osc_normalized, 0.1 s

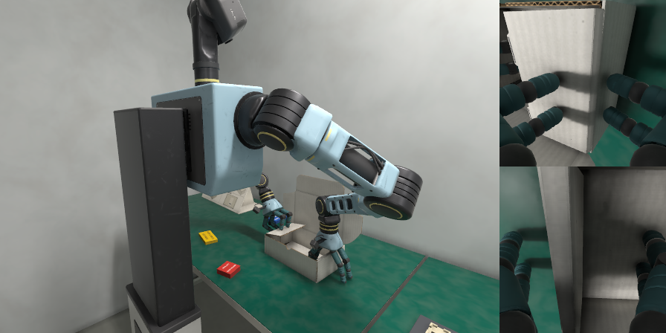R 401 -146 837, 0 -4 -100, 0 100 -4, 112, tips 19 -66 131, 19 66 131, -19 67 131, -19 -66 131. L 404 69 892, -1 -55 -83, 1 83 -55, 38, tips 18 27 112, 19 -27 111, -19 -27 111, -19 28 112. Base. Camera -298 -567 1337, 64 75 -19, 76 -65 -2

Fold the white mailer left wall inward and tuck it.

[0.000, 0.000, 0.000, 0.000, 0.000, 0.000, -1.00, 0.000, 0.000, 0.000, 0.000, 0.000, 0.000, 0.000, 0.000, 0.000, 0.000, 0.000, 0.000, 0.002, 0.001, -0.011, 0.059, -0.002, -0.001, 0.44, 0.000, 0.000, 0.000, 0.000, -0.008, -0.001, 0.000, -0.008, -0.001, 0.000, 0.000, 0.000, 0.000, 0.000, 0.000]
